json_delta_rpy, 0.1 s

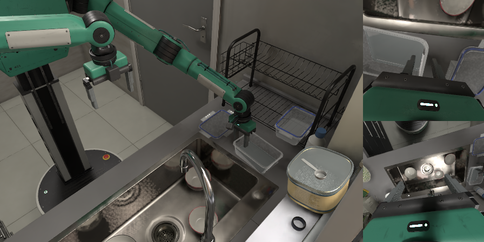R 572 80 432, 0 0 -100, 0 100 0, 110. L 728 540 32, 12 -1 -99, -99 2 -12, 44. Camera 1232 -196 963, -57 46 -68, 64 76 -2

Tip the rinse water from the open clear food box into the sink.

{"right": {"position": {"x": 0.0, "y": -0.1, "z": 0.0}}, "left": {"position": {"x": 0.0, "y": -0.1, "z": -0.4}}}
